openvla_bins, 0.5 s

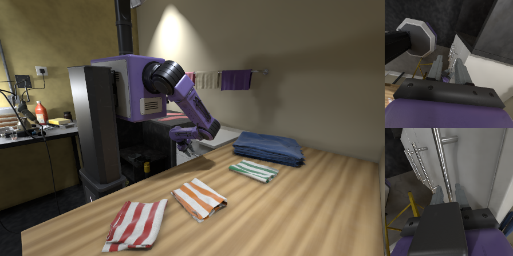R -12 174 1212, 42 67 61, 57 -72 40, 32. L -217 -100 1245, -1 96 26, 65 -19 74, 32. Base. Camera 1230, 1 -97 -26

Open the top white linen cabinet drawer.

130 130 130 128 128 128 86 128 128 128 128 128 128 87 128 128 128
